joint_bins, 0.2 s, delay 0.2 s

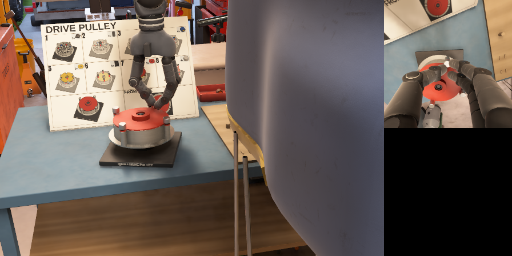R joints 109 -4 -126 102 -51 12 -47, 639 178 117, 0 0 -100, -49 -87 1, 1, tips 0 -14 177, 15 11 178, -15 9 178. Torso joints 846. Camera -428 410 534, 87 -26 -42, -30 -95 -2

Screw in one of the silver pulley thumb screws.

120 132 138 125 115 125 201 0 128 128 128 128 128 128 128 128 128 127
